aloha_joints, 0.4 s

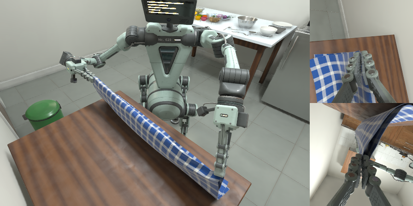R joints -24 48 50 116 -52 64 -64, 456 -372 898, 68 73 -7, -73 66 -17, 1. L joints 105 2 -113 20 -67 53 -110, 912 89 916, 68 -15 -72, 54 -56 63, 2. Torso joints 207. Camera 1164 -86 1339, -77 1 -63, -1 100 2
[1.827, 0.028, -1.977, 0.346, -1.170, 0.918, -1.929, 0.02, -0.427, 0.834, 0.877, 2.019, -0.907, 1.117, -1.121, 0.01, 0.207]

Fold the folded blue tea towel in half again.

[1.893, 0.080, -1.874, 0.277, -1.077, 1.135, -2.110, 0.00, -0.476, 0.859, 1.028, 2.168, -0.900, 1.087, -0.890, 0.00, 0.207]
